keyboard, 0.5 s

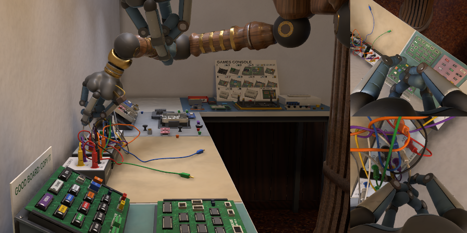R -290 255 1296, -50 87 5, -86 -50 9, 0, tips 0 21 146, 10 0 173, 0 -23 104, -10 0 174. L -13 19 810, 21 93 31, 97 -15 -20, 0, tips 0 -20 148, 20 0 179, 0 24 107, -20 0 179. Base. Camera 383, 0 18 98, 100 0 0

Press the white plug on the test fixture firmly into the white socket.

R> d1 r1 w1 e1 thumb 0 0 -1 L> thumb 0 -1 1
